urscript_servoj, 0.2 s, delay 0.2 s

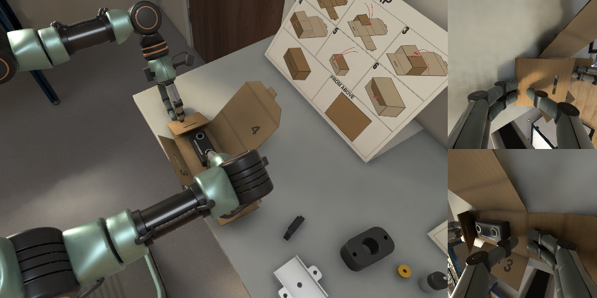R joints 11 -6 79 25 -90 91, 478 -76 823, 1 51 -86, 0 -86 -51, 13, tips 0 -15 146, 12 15 147, -12 14 147. L joints 10 3 78 39 -89 88, 470 118 823, -1 -60 -80, -1 -80 60, 13, tips 0 15 145, 12 -15 146, -12 -15 146. Torso joints 809. Base. Camera 340 -396 1500, 23 47 -85, 89 -46 -1
servoj([0.1950, -0.0988, 1.3821, 0.4434, -1.5629, 1.5947]) # right
rq_move(230) # right
set_thumb([0.000, -0.015, 0.146]) # right
set_index([0.012, 0.015, 0.147]) # right
set_middle([-0.012, 0.014, 0.147]) # right
servoj([0.1819, 0.0459, 1.3620, 0.6827, -1.5606, 1.5395]) # left
rq_move(229) # left
set_thumb([0.000, 0.015, 0.145]) # left
set_index([0.012, -0.015, 0.146]) # left
set_middle([-0.012, -0.015, 0.146]) # left
set_torso([0.809])
set_base([0.000, 0.000, 0.0000])

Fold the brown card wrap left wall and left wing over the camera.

servoj([0.1974, -0.0951, 1.3572, 0.4479, -1.5483, 1.5876]) # right
rq_move(203) # right
set_index([0.012, 0.026, 0.150]) # right
set_middle([-0.012, 0.028, 0.150]) # right
servoj([0.1800, 0.0444, 1.4020, 0.7047, -1.5926, 1.5678]) # left
rq_move(227) # left
set_thumb([0.000, 0.016, 0.146]) # left
set_index([0.012, -0.015, 0.147]) # left
set_base([0.000, 0.000, -0.0003])
